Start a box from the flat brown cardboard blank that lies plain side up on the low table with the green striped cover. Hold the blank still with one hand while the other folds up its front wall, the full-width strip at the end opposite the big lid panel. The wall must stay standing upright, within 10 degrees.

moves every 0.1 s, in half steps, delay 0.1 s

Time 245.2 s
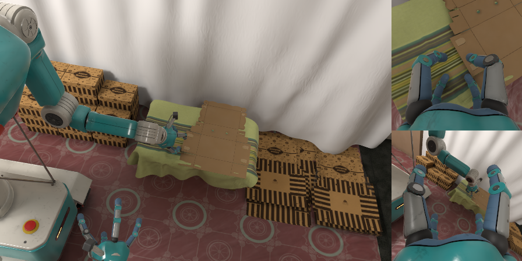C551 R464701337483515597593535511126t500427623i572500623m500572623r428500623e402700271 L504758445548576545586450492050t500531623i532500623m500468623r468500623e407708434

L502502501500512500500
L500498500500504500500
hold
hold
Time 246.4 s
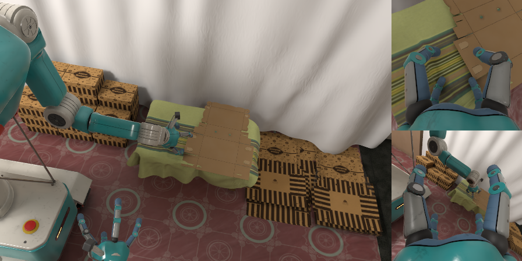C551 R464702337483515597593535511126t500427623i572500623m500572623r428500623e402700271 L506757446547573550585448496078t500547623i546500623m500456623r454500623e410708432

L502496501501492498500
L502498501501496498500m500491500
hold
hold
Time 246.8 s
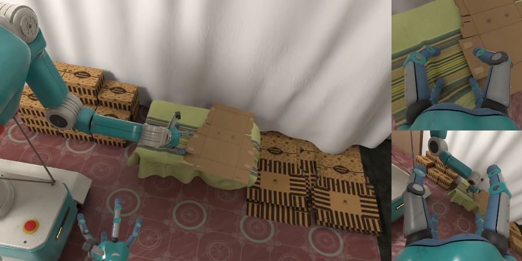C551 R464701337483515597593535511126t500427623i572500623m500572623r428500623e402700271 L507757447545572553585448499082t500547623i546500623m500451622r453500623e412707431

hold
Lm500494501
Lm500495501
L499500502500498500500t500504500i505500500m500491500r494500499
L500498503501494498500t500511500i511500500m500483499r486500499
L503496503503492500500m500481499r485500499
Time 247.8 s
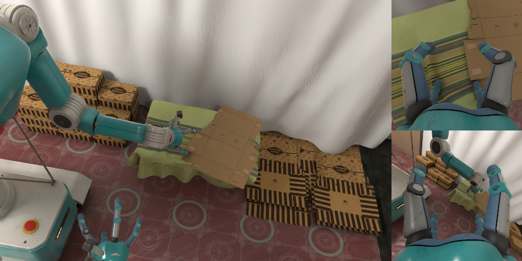C551 R464701337483515597593535511126t500427623i572500623m500572623r428500623e402700271 L508755447540571558585447505102t500557623i557500623m500442624r438500622e416706430

L500502500500494500500r504500501
L499502502m500488497
L497502500500498500500m500489497r502500500
Lm500490497
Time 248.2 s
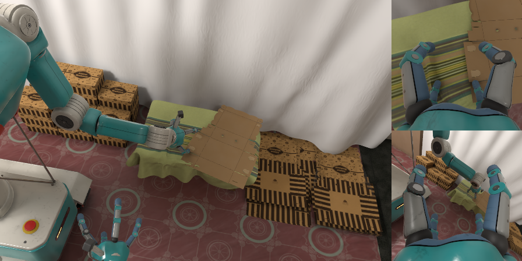C551 R464702337483515597593535511126t500427623i572500623m500572623r428500623e402700271 L509755447539571559585447508105t500558623i557500623m500439623r441500623e418706429

Lm500491497
Lm500492497
Lm500493498
L497500500498498499500m500494498
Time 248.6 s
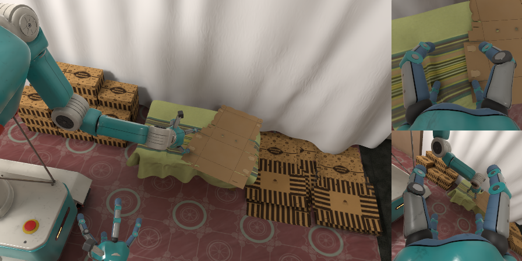C551 R464701337483515597593535511126t500427623i572500623m500572623r428500623e402700271 L509755447538570560585447508106t500558623i557500623m500438622r442500623e418706429

L492486503497498495500m500495499
L483470504496498489500m500496499
L468464509495500485500m500503501
L454470510492502482500m500507502
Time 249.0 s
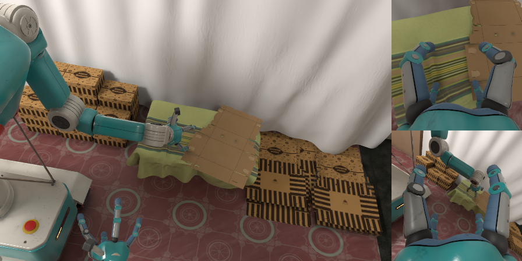C551 R464701337483515597593535511126t500427623i572500623m500572623r428500623e402700271 L506751448541569559582443510110t500558623i557500623m500434621r443500623e415707429

L447490512492506482500m500507502
L451508510493508483500m500505501e424508523
L465518507495508488500
L478518504498506490500m500502500
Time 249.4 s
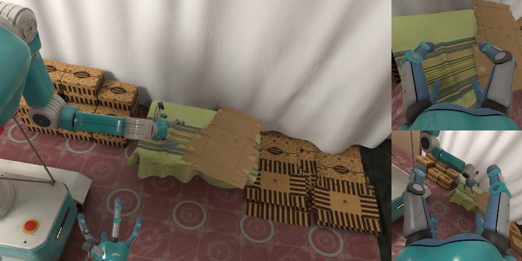C551 R464701337483515597593535511126t500427623i572500623m500572623r428500623e402700271 L496750450552567553574434510103t500558623i557500623m500441623r443500623e398709432

L479510506500506494500
L474502509498506499500
L471498512
L472498510
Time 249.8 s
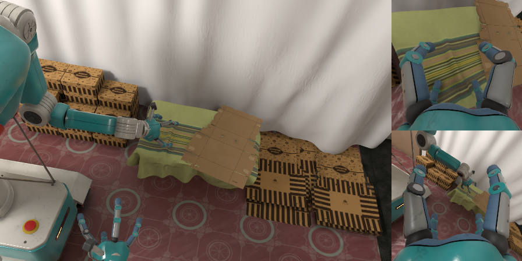C551 R464701337483515597593535511126t500427623i572500623m500572623r428500623e402700271 L491753452557566550573432507102t500558623i557500623m500442623r443500623e390709435

L483498504
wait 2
L499498502
hold
L497500500
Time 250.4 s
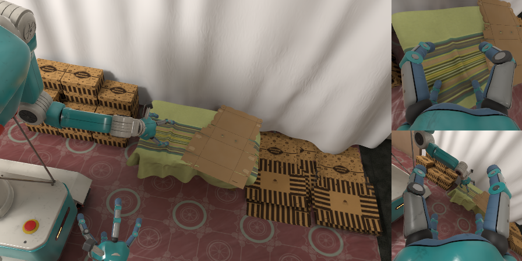C551 R464701337483515597593535511126t500427623i572500623m500572623r428500623e402700271 L488753453557566550573432507102t500558623i557500623m500442623r443500623e386709436

L494500500
L486500504
L478498507
L474498509m500499500
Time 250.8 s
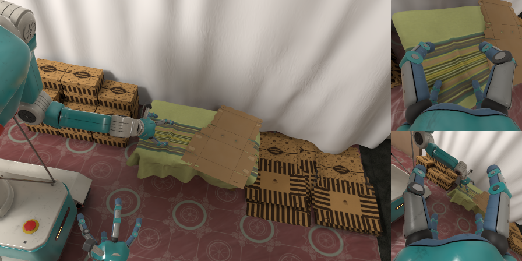C551 R464701337483515597593535511126t500427623i572500623m500572623r428500623e402700271 L487753453557566550573432507101t500558623i557500623m500443623r443500623e385709436

L475498507
L486498504
hold
Lm500498500
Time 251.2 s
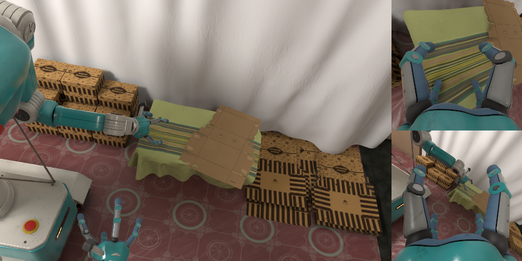C551 R464701337483515597593535511126t500427623i572500623m500572623r428500623e402700271 L482753454557566550573432507101t500558623i557500623m500444623r443500623e380708437

hold
Lm500497500
hold
Lm500497499
hold
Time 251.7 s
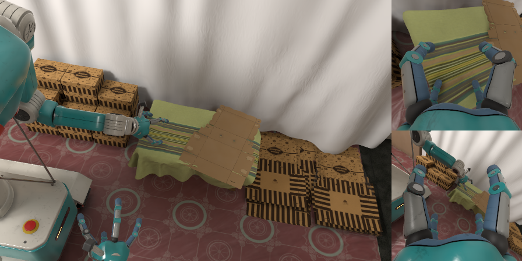C551 R464701337483515597593535511126t500427623i572500623m500572623r428500623e402700271 L482753454557566550573432507101t500558623i557500623m500444624r443500623e381708437

Lm500496499
hold
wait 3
L497482495506506500500t500497500i498500500m500501500r503500500
L499468483511510499500t500489500i489500500m500511500r511500500
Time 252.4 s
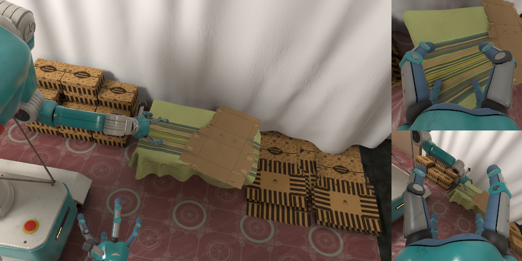C551 R464702337483515597593535511126t500427623i572500623m500572623r428500623e402700271 L482753454557566550573432507102t500558623i557500623m500443623r443500623e381708437

L507470461511510496500t500488500i488500500r513500500
L517482438509510492500t500490500i488500500m500512500r512500500e508500478
L529490419508510488500i488500500m500512500r512500500e522502469
L539494407508510488500t500497500i488500500m500512500r512500500e534502461
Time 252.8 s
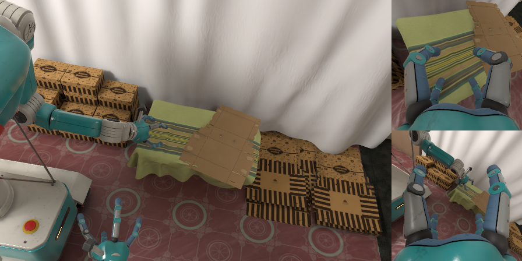C551 R464701337483515597593535511126t500427623i572500623m500572623r428500623e402700271 L485748444563559550570429495078t500546623i545500623m500454623r455500623e380708434

L548500403508510488500t500496500i489500500m500511500r510500500e547502459
L556504408509512487500t500492500i495500500m500505500r505500500e559502464
L564512415509512489500t500495500m500501500r501500500e569500470
L570518423509512489500t500491498i486500496m500514496r514500496
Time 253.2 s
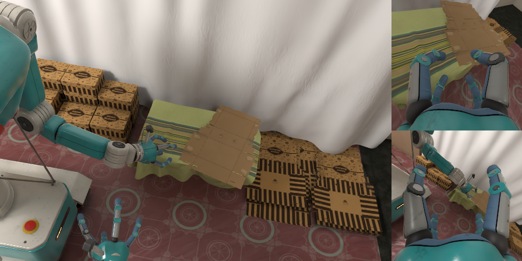C551 R464702337483515597593535511126t500427623i572500623m500572623r428500623e402700271 L496749423572550548563424485062t500540623i535500623m500465623r465500623e390709426

L576522434508512488500t500497500i498500500m500502500r502500500
L581528441508512488500t500497500i499500500m500501500
L581530454508510488500t500489497i488500496m500513496r512500496
L575528470508510491500t500498501i503500501m500498501r497500501
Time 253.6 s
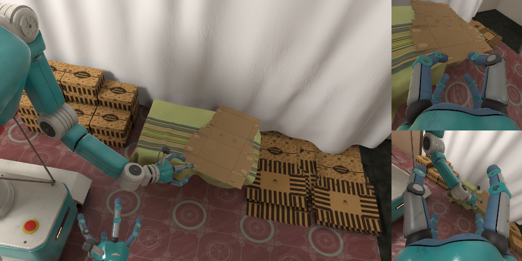C551 R464701337483515597593535511126t500427623i572500623m500572623r428500623e402700271 L516755408581538544553419474049t500533622i529500622m500471622r470500622e416705419

L561524485505508494500t500500501i504500501
L546518496503506497500
L524510500501504498500m500495501
hold
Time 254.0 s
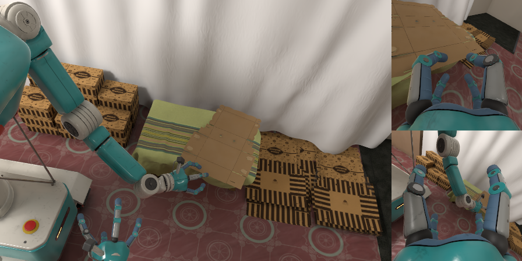C551 R464701337483515597593535511126t500427623i572500623m500572623r428500623e402700271 L527759406584534542549418469051t500532623i532500623m500469623r468500623e431698415

hold
hold
L507506519t500496500i496500500m500504500r505500500
L515514534t500488500i488500500m500512500r512500500
